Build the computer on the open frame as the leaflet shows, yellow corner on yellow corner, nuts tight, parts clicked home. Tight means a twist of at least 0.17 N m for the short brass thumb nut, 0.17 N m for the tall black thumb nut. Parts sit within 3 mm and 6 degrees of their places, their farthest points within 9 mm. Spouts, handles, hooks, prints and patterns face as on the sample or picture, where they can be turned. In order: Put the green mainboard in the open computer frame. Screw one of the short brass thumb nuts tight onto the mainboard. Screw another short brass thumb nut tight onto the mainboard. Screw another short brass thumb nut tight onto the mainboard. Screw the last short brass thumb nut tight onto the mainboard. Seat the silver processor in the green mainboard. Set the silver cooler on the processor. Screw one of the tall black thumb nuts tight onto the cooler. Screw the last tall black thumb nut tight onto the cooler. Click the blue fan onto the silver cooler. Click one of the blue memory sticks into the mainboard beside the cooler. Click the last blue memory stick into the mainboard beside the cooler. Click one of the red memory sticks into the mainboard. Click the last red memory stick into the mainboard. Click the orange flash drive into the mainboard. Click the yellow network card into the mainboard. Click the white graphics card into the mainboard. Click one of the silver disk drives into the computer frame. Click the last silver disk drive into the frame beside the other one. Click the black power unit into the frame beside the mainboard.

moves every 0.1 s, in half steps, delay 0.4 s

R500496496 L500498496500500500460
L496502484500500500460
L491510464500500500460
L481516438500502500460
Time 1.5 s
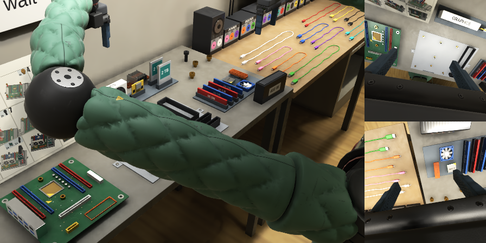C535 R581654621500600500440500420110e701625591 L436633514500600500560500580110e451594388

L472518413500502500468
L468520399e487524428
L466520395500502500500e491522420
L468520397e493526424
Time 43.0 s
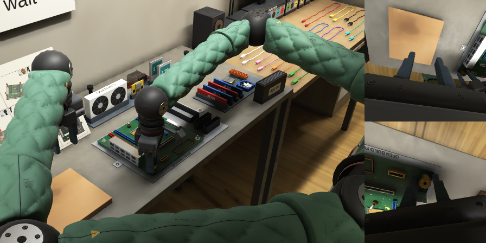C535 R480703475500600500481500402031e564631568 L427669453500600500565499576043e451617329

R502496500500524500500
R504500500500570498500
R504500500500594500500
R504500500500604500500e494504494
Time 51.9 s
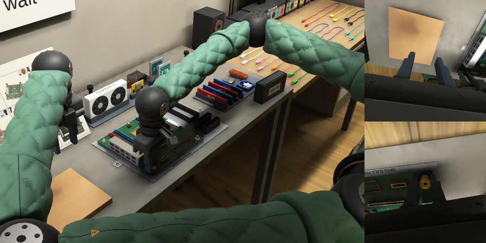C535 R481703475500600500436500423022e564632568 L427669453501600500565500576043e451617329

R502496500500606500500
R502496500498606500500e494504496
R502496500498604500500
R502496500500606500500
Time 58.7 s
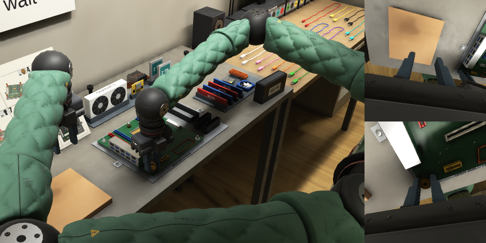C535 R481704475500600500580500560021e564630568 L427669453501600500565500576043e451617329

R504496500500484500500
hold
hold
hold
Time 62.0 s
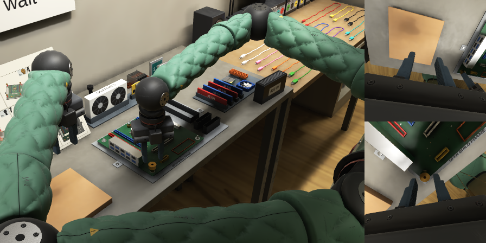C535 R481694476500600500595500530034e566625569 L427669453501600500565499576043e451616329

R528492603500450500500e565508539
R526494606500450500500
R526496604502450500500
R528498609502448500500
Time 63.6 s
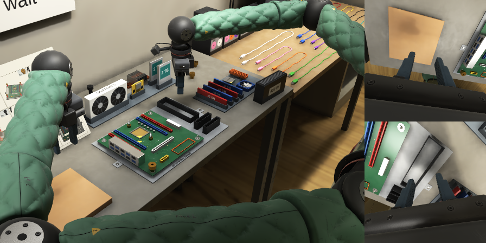C535 R500688563500600500484500599044e623629597 L427669453500600500565499576043e451616328

R526510604500450500500
R526514602500450500500
R526516600502452500500
R522518592502456500500e494510500
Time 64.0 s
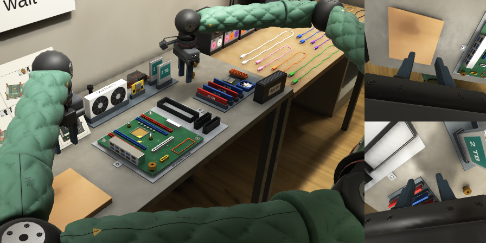C535 R505690584500600500451500587044e633630599 L427669453500600500565500576043e451617328

R519522574502464500500
R513520546500476502500
R508512522500488500500
R502500506502496500500
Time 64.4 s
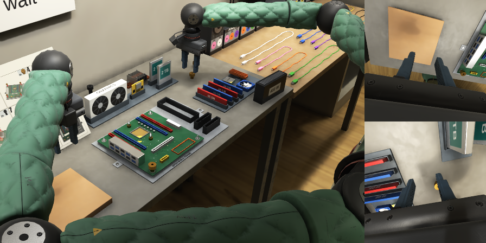C535 R511693610500600500420500560044e638633600 L427669453500600500565500576043e451617328

hold
hold
L502496498
hold
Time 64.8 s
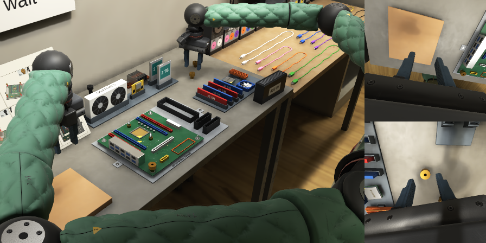C535 R514698622500600499410500543044e639634600 L427669453500600500565500576043e451617328

R500496496
R500496494
hold
hold
hold
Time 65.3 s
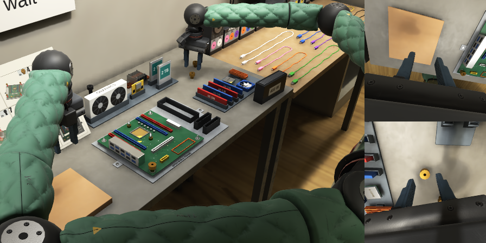C535 R513698622500600500410500543044e639634600 L427669453500600500565500576043e451616328

R504516500
R504536500
R504540500
R502530500
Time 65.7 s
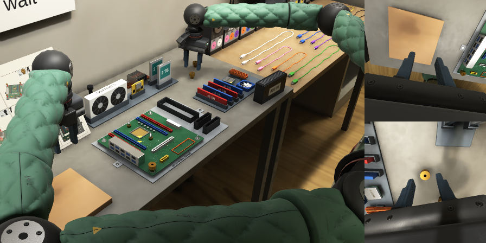C535 R513698621500600500410500543044e639634600 L427669453500600500565500576043e451616328

R502516498
R502502496498500500500
R502496498
R502496498500500500460
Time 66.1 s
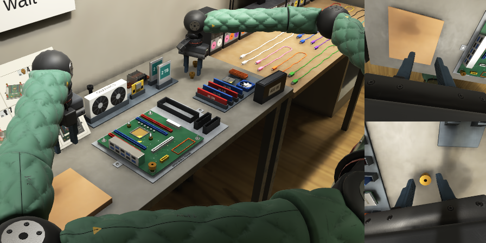C535 R513705622500600500410500543044e639637600 L427669453500600500565500576043e451616328

R502496498502500500460
R502498500500500500460
R502498500500500500476
hold
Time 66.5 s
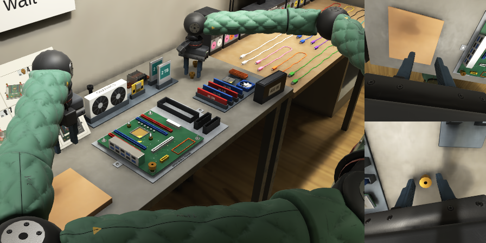C535 R514706622500600499410500543044e639638600 L427669453500600500565500576043e451616328

hold
hold
hold
R500470494500498500500
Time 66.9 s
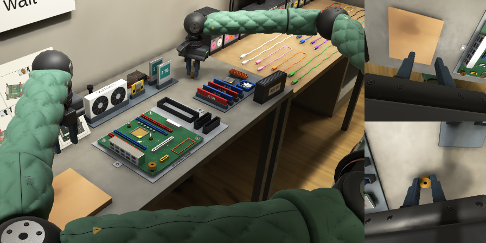C535 R514706622500600500410500543022e639638600 L427669453500600500565500576043e451616328

R494442486500492500500
R481432464500474500500
R467440439500454500500e454480495
R457456419500442500500e448480493
R454472411500436500500
R452484409500434500500
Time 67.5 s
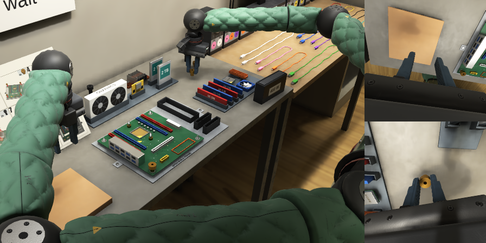C535 R513701620500600500408500540022e639636600 L427669453500600500565500576043e451616328

R452488411500434500500
R454494409498432500500
R454496411498434500500
R454500411500434500500
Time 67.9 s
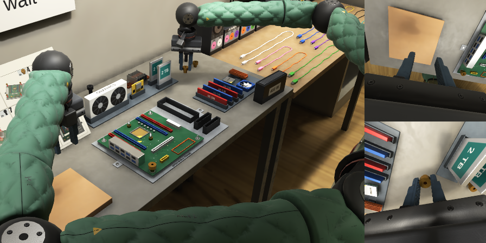C535 R504692604500600500400500499022e632631599 L427669453501600500565500576043e451617328

R452502411500432502500e424506481
R452504409500432502500e426502479
R452506409500432500500
R456512413500436500500
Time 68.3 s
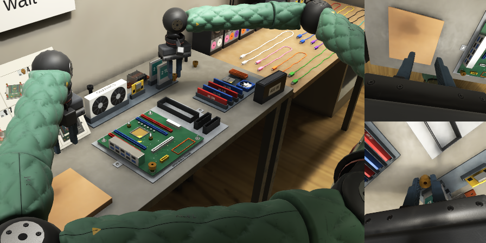C535 R495690587500600500410500456022e620631597 L427669453501600500565500576043e451617328

R455514415498438500500
R467516435498450502500
R479518458500466502500
R492512480500484500500
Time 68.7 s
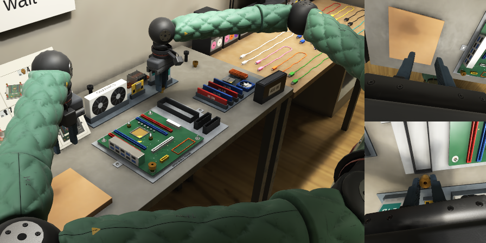C535 R483692565500600500449500414022e607631593 L427669453501600500565500576043e451616328

hold
hold
R502496500500500502500
hold
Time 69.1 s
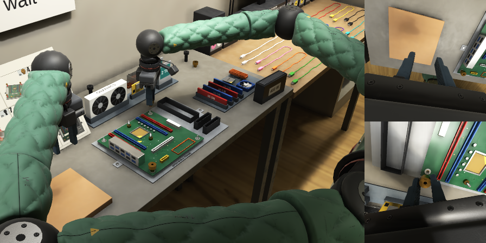C535 R475696550500600500485500401022e596634589 L427669453501600500565499576043e451616328

hold
R504502500
R504506500
R504508500
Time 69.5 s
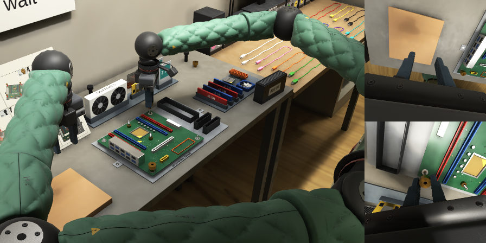C535 R474697549500600500487500401022e595634588 L427669453500600500565500576043e451616328

R504508500
R504508500
R504508500
R504508500
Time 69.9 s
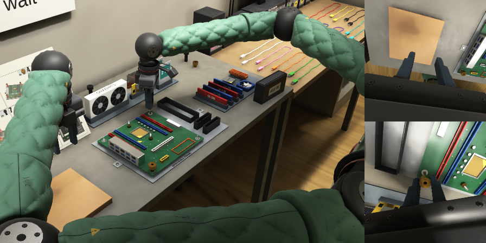C535 R474698549500600500487500401022e595635588 L427669453501600500565499576043e451616328

R504508500
R504510500
hold
hold
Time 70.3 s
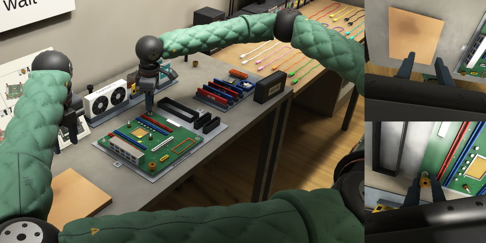C535 R474700549500600500487500401022e595636588 L427669453501600500565500576043e451616328

hold
R502498500500526500500
R502498500500558500500
R502498500500584500500e486500496
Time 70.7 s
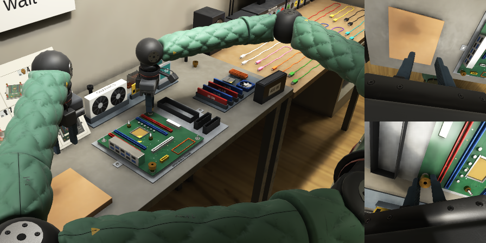C535 R475702549500600500487500401022e595637588 L427669453501600500565500576043e451616328

R502498500500602500500
R502498500500608500500
R502498500500608500500
R502498500500610500500
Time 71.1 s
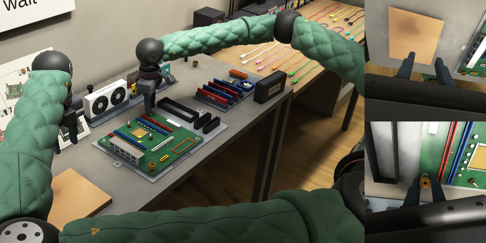C535 R475702549500600500467500406022e595637588 L427669453500600500565500576043e451616328

R502498500500610500500
R502498500500608500500e488502496
R502498500500610500500
R502498500500610500500
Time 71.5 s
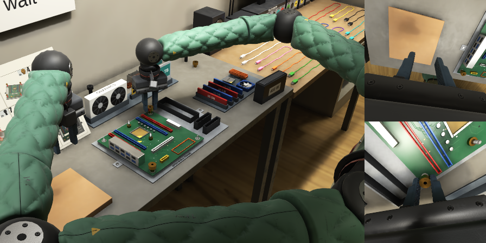C535 R475702549500600500409500458022e595637588 L427669453501600500565499576043e451616328

R502498500500610500500
R502498500500610500500
R502498500500612502500
R502498500500610502500e488502496
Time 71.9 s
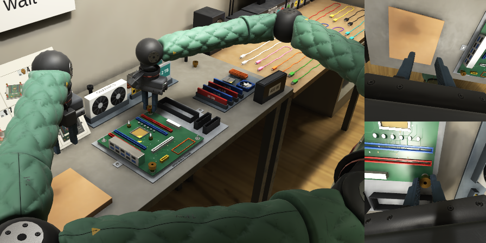C535 R475702549500600500413500550022e595636588 L427669453501600500565499576043e451616328

R502498500498610500500
R502498500500612500500
R502498500500604500500
R502498500500578502500
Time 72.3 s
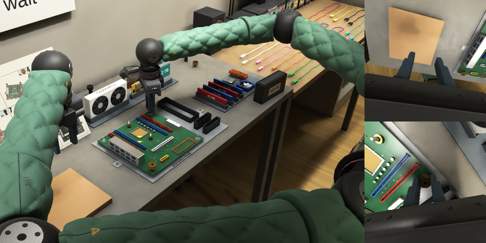C535 R475702549500600500478500598022e595637588 L427669453501600500565499576043e451616328

R502498500500550502500
R502498500500540500500
R502498500500536500500
R502498500500536502500
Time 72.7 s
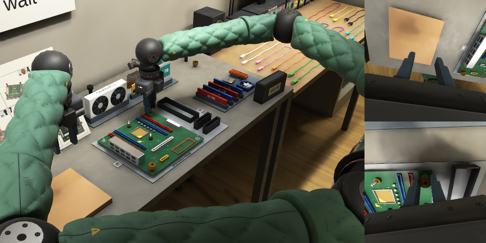C535 R475702549500600500554500584022e595637588 L427669453501600500565499576043e451616328

R502498500500540502500e488500496
R502498500500562500500
R502498500498590500500
R502498500498608502500
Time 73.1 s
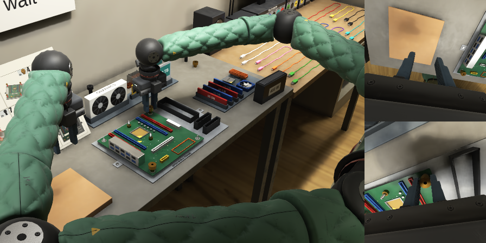C535 R475702549500600500575500566022e595637588 L427669453501600500565500576043e451616328

R502498500500610500500
R502498500500610500500
R502498500500608502500e488502496
R502498500500594502500
